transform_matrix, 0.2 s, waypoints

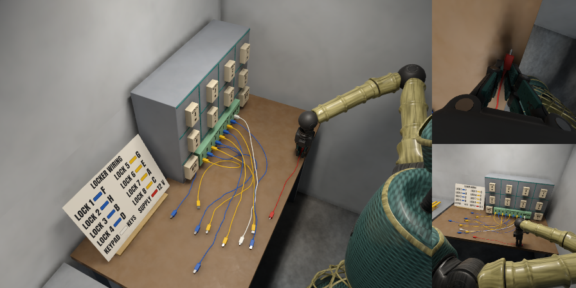R 527 -428 21, 0 -13 -99, -100 -5 1, 14. Base. Camera 295 818 1265, 36 -61 -71, -86 -51 0
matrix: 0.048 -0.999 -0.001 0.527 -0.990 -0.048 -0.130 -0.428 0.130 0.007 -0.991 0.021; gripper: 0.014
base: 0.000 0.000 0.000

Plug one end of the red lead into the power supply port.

matrix: 0.074 -0.997 0.002 0.530 -0.989 -0.074 -0.130 -0.432 0.129 0.007 -0.992 0.052; gripper: 0.000
